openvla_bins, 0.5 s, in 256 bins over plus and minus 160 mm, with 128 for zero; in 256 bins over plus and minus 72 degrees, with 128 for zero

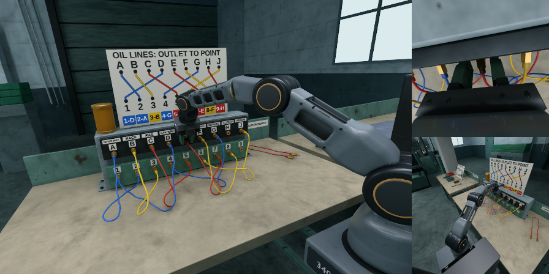R -84 9 893, -12 76 65, 92 -17 36, 31. Base. Camera 452, -5 -95 -30

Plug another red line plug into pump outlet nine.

199 121 92 125 160 137 83 128 128 128
